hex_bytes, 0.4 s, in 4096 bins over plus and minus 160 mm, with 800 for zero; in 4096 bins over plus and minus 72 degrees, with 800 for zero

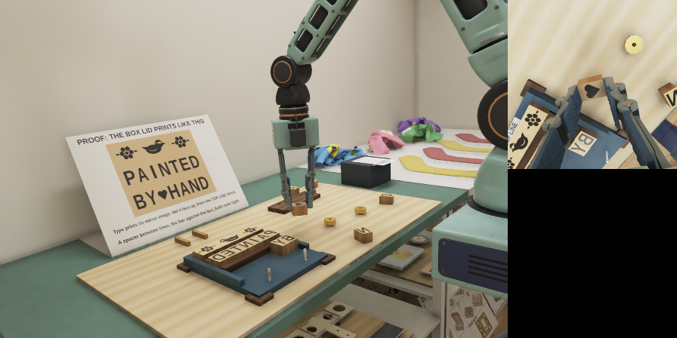R 78 286 910, 0 100 1, 100 0 4, 33. Base. Camera 379, -2 22 97, 100 8 0

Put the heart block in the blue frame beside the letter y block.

3205918237FC7F9B8CCDB800800800
